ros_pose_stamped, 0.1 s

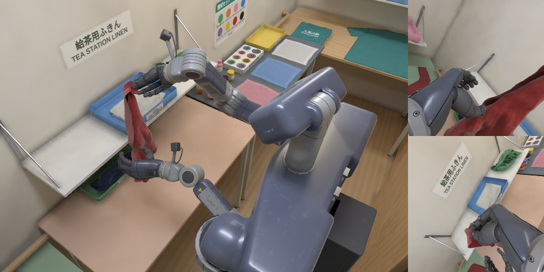R 592 -77 675, 65 64 -41, 46 -76 -46, 0, tips 14 38 125, 22 51 126, 4 52 126, -13 47 122, -28 49 109. L 560 22 465, 90 -38 -21, -40 -91 -9, 55, tips 15 -12 124, 21 -82 125, 4 -82 125, -12 -83 122, -28 -84 109. Base. Camera -37 473 1279, 39 -58 -72, -83 -56 0
right_pose: {position: {x: 0.5921, y: -0.0774, z: 0.6752}, orientation: {x: -0.832, y: -0.106, z: -0.433, w: 0.330}}
right_gripper: {position: 0.0000}
right_thumb: {thumb_x: 0.0139, thumb_y: 0.0375, thumb_z: 0.1252}
right_index: {index_x: 0.0218, index_y: 0.0513, index_z: 0.1260}
right_middle: {middle_x: 0.0040, middle_y: 0.0522, middle_z: 0.1258}
right_ring: {ring_x: -0.0127, ring_y: 0.0473, ring_z: 0.1219}
right_little: {little_x: -0.0278, little_y: 0.0486, little_z: 0.1091}
left_pose: {position: {x: 0.5597, y: 0.0225, z: 0.4653}, orientation: {x: 0.754, y: -0.186, z: 0.623, w: 0.096}}
left_gripper: {position: 0.0549}
left_thumb: {thumb_x: 0.0151, thumb_y: -0.0119, thumb_z: 0.1241}
left_index: {index_x: 0.0206, index_y: -0.0816, index_z: 0.1250}
left_middle: {middle_x: 0.0041, middle_y: -0.0820, middle_z: 0.1250}
left_ring: {ring_x: -0.0122, ring_y: -0.0829, ring_z: 0.1218}
left_little: {little_x: -0.0277, little_y: -0.0840, little_z: 0.1092}
base: {forward: 0.0000, left: 0.0000, turn_left: 0.000}

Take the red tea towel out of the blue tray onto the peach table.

right_pose: {position: {x: 0.5921, y: -0.0775, z: 0.6753}, orientation: {x: -0.832, y: -0.106, z: -0.433, w: 0.330}}
right_thumb: {thumb_x: 0.0185, thumb_y: 0.0699, thumb_z: 0.1104}
right_index: {index_x: 0.0190, index_y: 0.0327, index_z: 0.1176}
right_middle: {middle_x: 0.0047, middle_y: 0.0436, middle_z: 0.1216}
right_ring: {ring_x: -0.0126, ring_y: 0.0471, ring_z: 0.1218}
right_little: {little_x: -0.0278, little_y: 0.0492, little_z: 0.1091}
left_pose: {position: {x: 0.5700, y: 0.0235, z: 0.4654}, orientation: {x: 0.754, y: -0.186, z: 0.622, w: 0.096}}
left_thumb: {thumb_x: 0.0151, thumb_y: -0.0116, thumb_z: 0.1241}
left_index: {index_x: 0.0207, index_y: -0.0814, index_z: 0.1249}
left_middle: {middle_x: 0.0041, middle_y: -0.0818, middle_z: 0.1249}
left_ring: {ring_x: -0.0123, ring_y: -0.0828, ring_z: 0.1218}
base: {forward: -0.0002, left: 0.0000, turn_left: 0.000}
